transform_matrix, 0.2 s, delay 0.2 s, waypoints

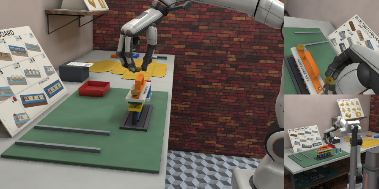R 558 -57 164, 0 -1 -100, 85 52 -1, 20, tips 22 45 176, 34 85 178, 9 87 178, -14 59 84, -31 57 76. Base. Camera 439 895 368, 10 -95 -30, -99 -12 4
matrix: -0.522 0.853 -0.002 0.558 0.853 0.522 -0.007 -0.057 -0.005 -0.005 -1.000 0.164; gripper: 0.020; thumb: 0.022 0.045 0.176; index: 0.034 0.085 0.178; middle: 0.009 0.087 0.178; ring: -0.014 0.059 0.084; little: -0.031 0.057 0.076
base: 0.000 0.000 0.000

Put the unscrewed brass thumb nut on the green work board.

matrix: -0.291 0.957 -0.003 0.611 0.957 0.291 -0.002 -0.039 -0.001 -0.003 -1.000 0.118; gripper: 0.003; thumb: 0.022 0.055 0.173; index: 0.033 0.080 0.176; middle: 0.009 0.081 0.176; ring: -0.014 0.060 0.080; little: -0.031 0.059 0.074
